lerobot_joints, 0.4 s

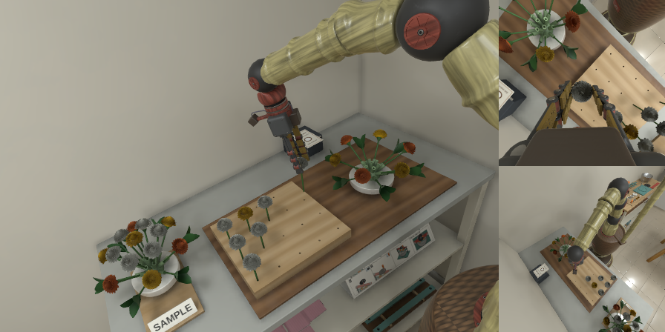R joints -29 18 19 78 -7 75 149, 561 260 199, -9 -19 -98, -89 46 0, 43. Torso joints 118. Base. Camera -161 455 761, 81 -5 -59, -21 -96 -20
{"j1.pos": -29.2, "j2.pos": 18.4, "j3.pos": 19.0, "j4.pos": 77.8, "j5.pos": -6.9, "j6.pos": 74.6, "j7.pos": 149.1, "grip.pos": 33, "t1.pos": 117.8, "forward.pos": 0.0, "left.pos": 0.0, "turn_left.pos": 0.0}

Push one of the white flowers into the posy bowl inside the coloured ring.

{"j1.pos": -27.1, "j2.pos": 6.7, "j3.pos": 20.6, "j4.pos": 87.6, "j5.pos": -11.8, "j6.pos": 70.1, "j7.pos": 146.5, "grip.pos": 26, "t1.pos": 117.8, "forward.pos": 0.1, "left.pos": -0.1, "turn_left.pos": 0.0}
